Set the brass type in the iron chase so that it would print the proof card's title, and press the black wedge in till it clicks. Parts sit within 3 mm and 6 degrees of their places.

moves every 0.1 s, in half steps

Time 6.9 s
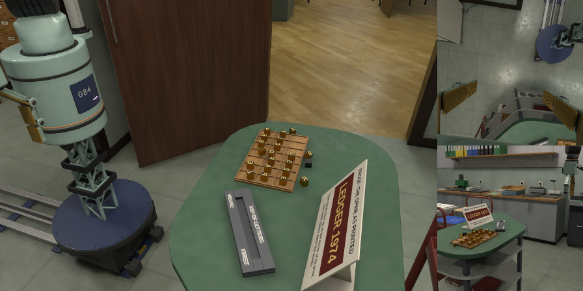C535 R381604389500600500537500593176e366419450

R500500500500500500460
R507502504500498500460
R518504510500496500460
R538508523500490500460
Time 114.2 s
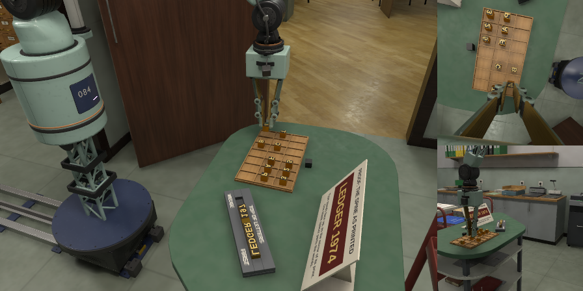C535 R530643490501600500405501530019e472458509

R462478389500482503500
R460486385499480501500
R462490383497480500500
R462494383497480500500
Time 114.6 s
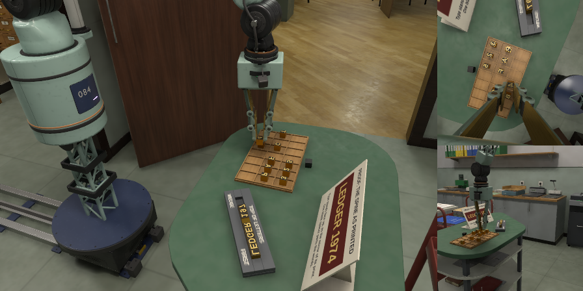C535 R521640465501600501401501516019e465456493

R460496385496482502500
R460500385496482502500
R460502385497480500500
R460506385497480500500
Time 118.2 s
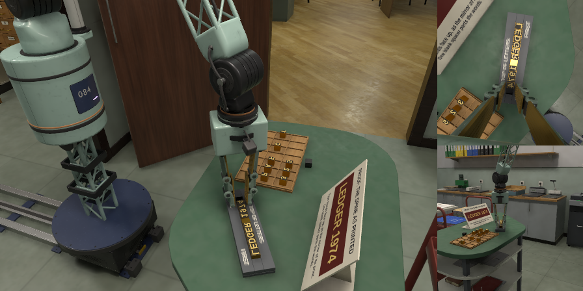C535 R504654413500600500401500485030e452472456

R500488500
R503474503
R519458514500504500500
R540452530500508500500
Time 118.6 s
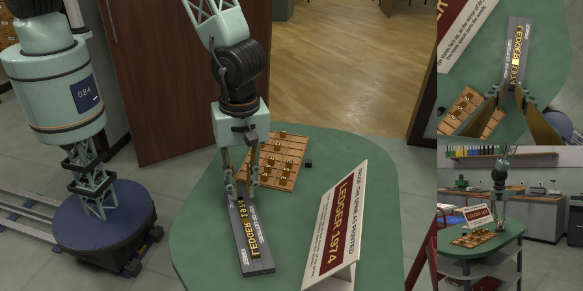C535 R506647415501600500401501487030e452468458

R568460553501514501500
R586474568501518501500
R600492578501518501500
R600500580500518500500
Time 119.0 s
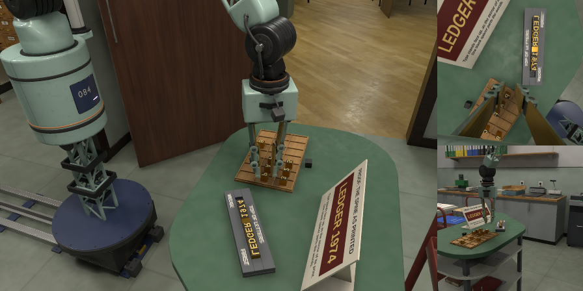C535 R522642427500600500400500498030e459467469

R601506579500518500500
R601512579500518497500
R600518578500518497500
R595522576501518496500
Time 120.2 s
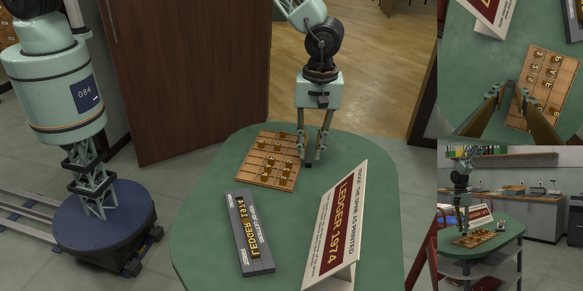C535 R559652456500600500403500522030e480486490

hold
R500502500
R500508500
R500514500
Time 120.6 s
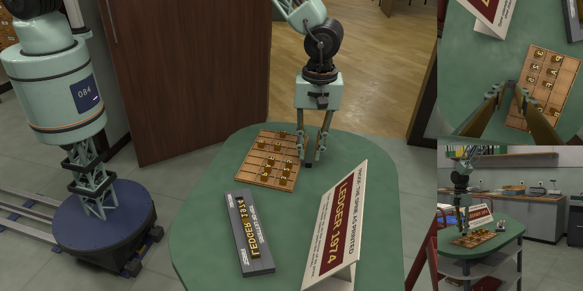C535 R559652456500600500403500522030e480486489

R500518500
R500514500
R500510500
hold
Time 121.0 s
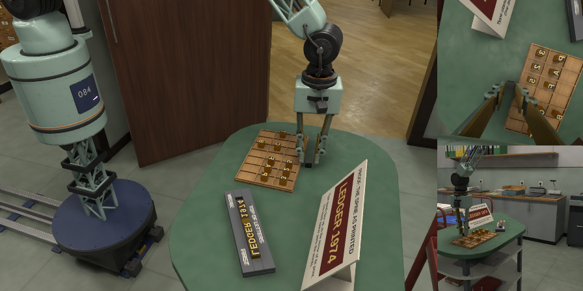C535 R559655456500600500403500522030e481488489

hold
hold
R500500500500500500470
hold
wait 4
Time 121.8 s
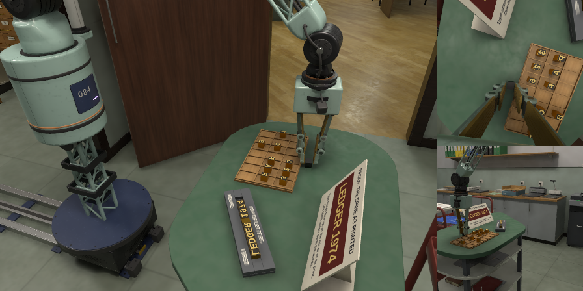C535 R559655456500600500403500522020e481488489

hold
hold
hold
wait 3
R500488500
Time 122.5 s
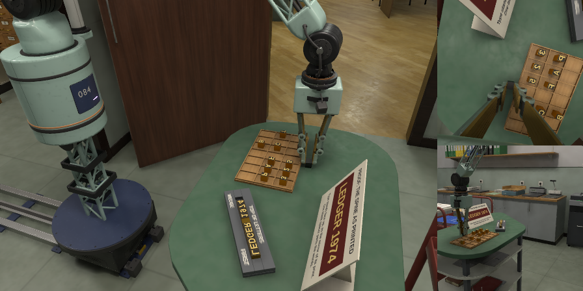C535 R559655456500600500403500522019e481488489

R497474497
R482456487500496500500
R463448472500492500500
R435452456501488501500
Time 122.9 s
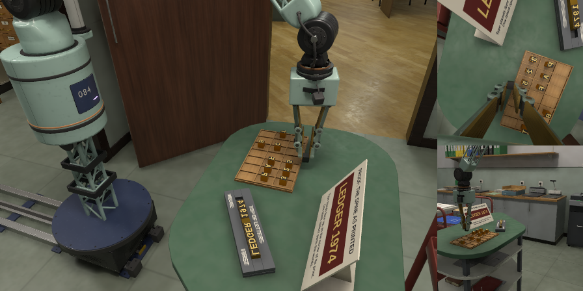C535 R555648453501600499402501519019e477480488

R414460440501484501500
R401474431502482504500
R397482430502482504500
R399492430502482504500
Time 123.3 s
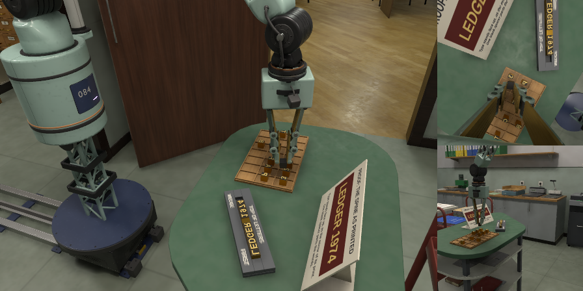C535 R535641440502600500400502507019e466468478

R398496428499480504500
R399500427499480504500
R402506429499482504500
R413512439499484504500
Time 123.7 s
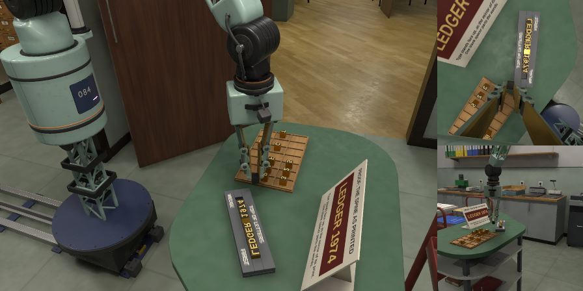C535 R512642423501600501400501491019e455463466

R431518452500488503500
R456518469497492503500
R476518484
R491510495497498503500
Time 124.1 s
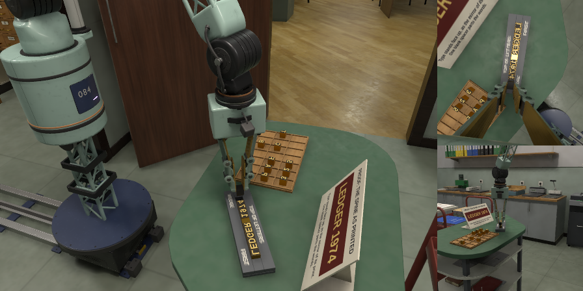C535 R503645418500600500401500486019e450464460

hold
R501500499
hold
hold
hold
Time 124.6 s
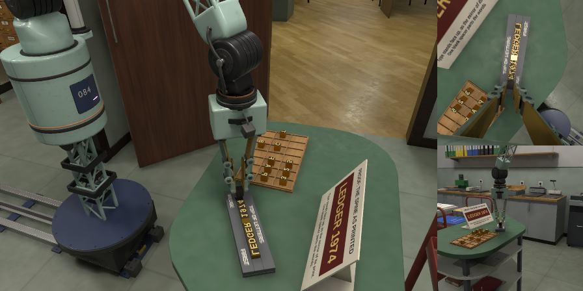C535 R503646417500600500401500485019e451464460

R500504500
R500510500
R500520500
R500524500
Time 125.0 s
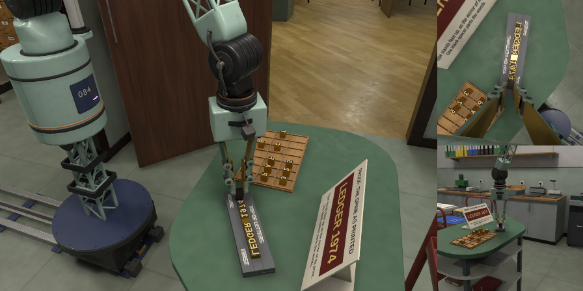C535 R503647417500600500401500485019e451466459

R500524500
R500518500
R500514500
R499512501
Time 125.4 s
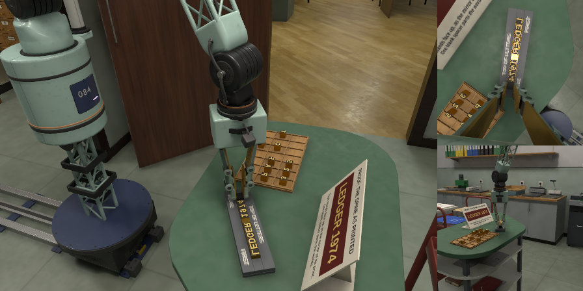C535 R503652417500600500401500485019e453469458

R499512501
R499512499
R499516499
R499518499
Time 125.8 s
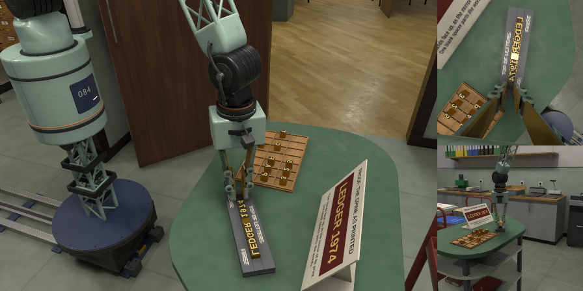C535 R503653417500600500401500485019e453470458

R500518497500500500500
hold
hold
R500510497
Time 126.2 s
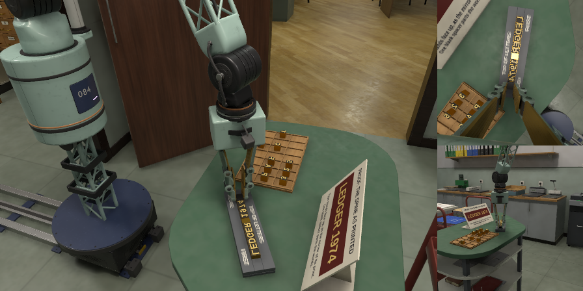C535 R503653417500600500401500485019e453470458

R500504497
R500498497
R500494497
R500492497
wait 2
R500492497500500500511
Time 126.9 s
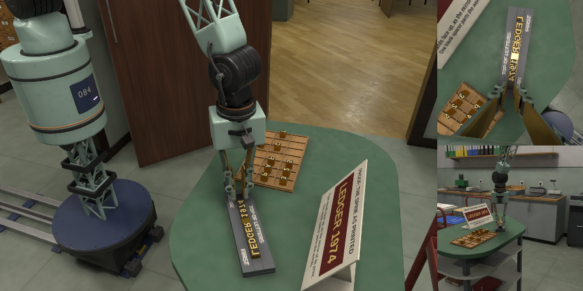C535 R503653417500600500401500485019e453469458

hold
hold
hold
R500500500
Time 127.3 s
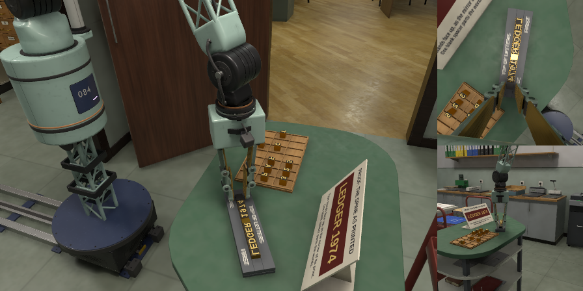C535 R503652417500600500401500485030e452469458

hold
hold
hold
R500490500
R499476501
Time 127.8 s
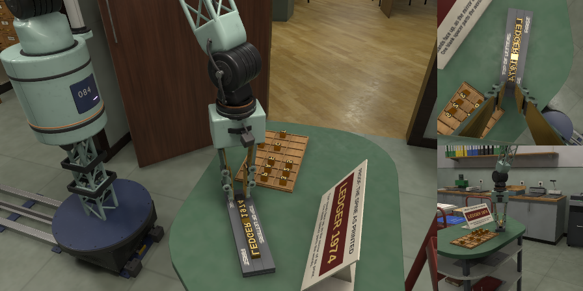C535 R503651417500600500401500485030e452468458

R495454503
R488438511
R470424524
R455420535
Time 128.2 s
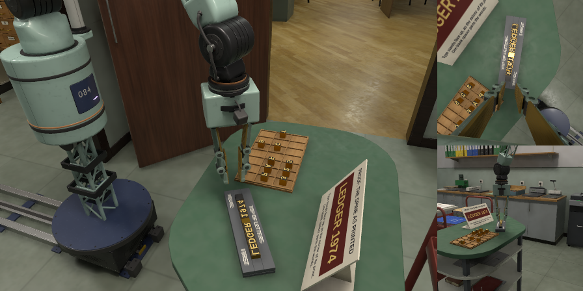C535 R500639420501600499401501485030e447457462

R453428535
R459442531
R474460520
R488472511
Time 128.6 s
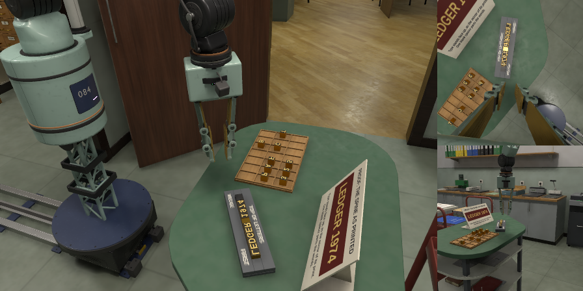C535 R491625426502600499401501485030e439444469

R496488504
hold
hold
hold
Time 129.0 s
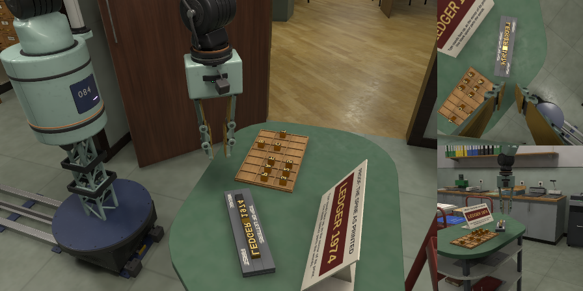C535 R491625427500600500401500485030e439443469

hold
hold
hold
hold
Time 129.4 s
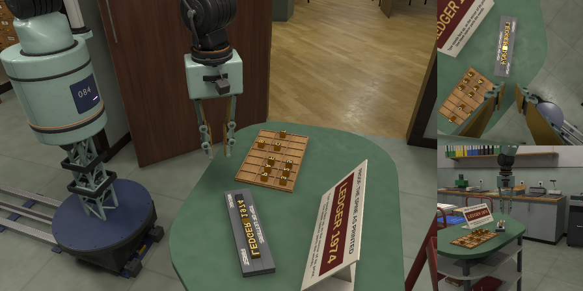C535 R491624427500600500401500485030e439443469

hold
hold
hold
hold
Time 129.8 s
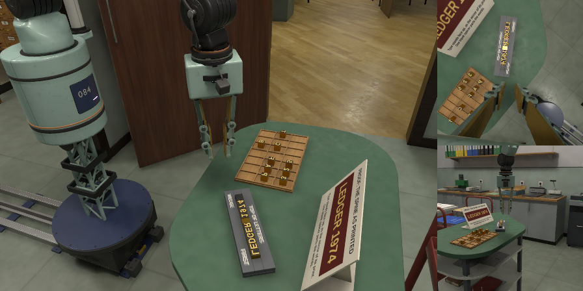C535 R491624427500600500401500485030e439443469

done
